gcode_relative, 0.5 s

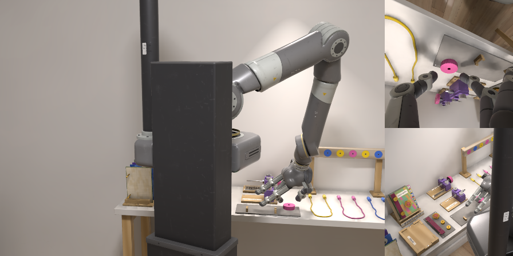R 554 -60 47, 37 33 -87, -66 75 0, 51, tips 0 -39 176, 30 125 157, 0 36 179, -30 125 157. Base. Camera -1085 -597 621, 84 51 -17, 51 -86 -1

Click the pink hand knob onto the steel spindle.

G91 G1 X0.9 Y0.5 Z-21.8 A0.0 B0.0 C0.0 S45.7
M100 (thumb) 0.0 3.7 0.0
M100 (middle) 0.0 -4.7 0.2
